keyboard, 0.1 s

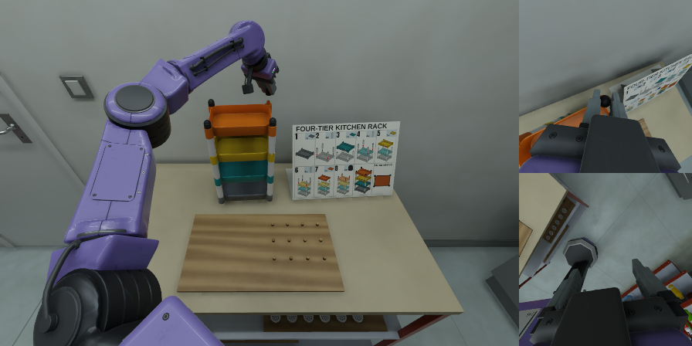R 556 258 -104, 0 100 0, 79 0 -61, 94. L 31 322 743, 31 81 50, 85 0 -52, 20. Base. Head 38 44. Camera 733, 0 69 72, 100 0 0

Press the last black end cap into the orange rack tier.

L> x20
